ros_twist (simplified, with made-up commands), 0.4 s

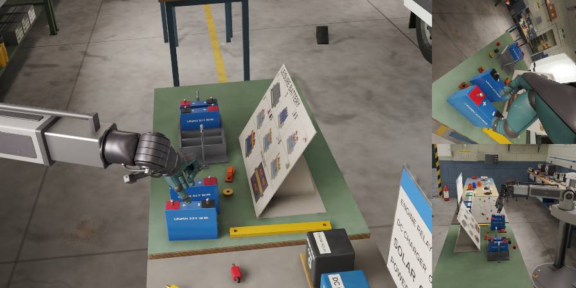R 557 -361 150, 31 -16 -94, 47 88 1, 47, tips 15 17 122, 24 78 123, 6 78 122, -9 32 78, -18 32 70. Base. Camera 160 -1337 949, 38 76 -54, 88 -47 -5

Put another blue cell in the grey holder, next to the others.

twist: {linear: {x: 0.001, y: 0.000, z: -0.014}, angular: {x: 0.00, y: 0.00, z: 0.00}}
gripper: {position: 0.047}
thumb: {thumb_x: 0.000, thumb_y: 0.000, thumb_z: 0.000}
index: {index_x: 0.000, index_y: 0.000, index_z: 0.000}
middle: {middle_x: 0.000, middle_y: 0.000, middle_z: 0.000}
ring: {ring_x: 0.000, ring_y: 0.000, ring_z: 0.000}
little: {little_x: 0.000, little_y: 0.000, little_z: 0.000}
cmd_vel: {linear: {x: 0.000, y: 0.000}, angular: {z: 0.000}}
